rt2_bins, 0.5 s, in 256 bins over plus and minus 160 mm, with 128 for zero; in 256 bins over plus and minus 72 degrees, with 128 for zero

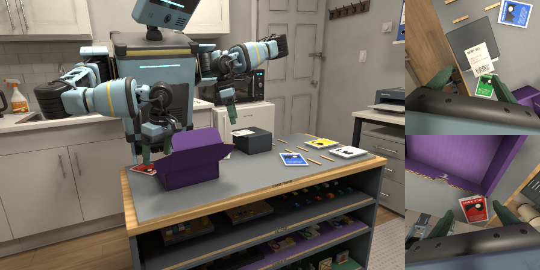R 425 -104 67, -17 -13 -98, 60 -80 0, 90. L 359 226 140, 12 18 -98, 83 -55 0, 90. Base. Camera 1167 -229 343, -89 35 -28, 38 92 -5

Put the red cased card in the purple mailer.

0 128 127 97 128 127 127 46 128 128 128 128 128 128 47 128 128 128
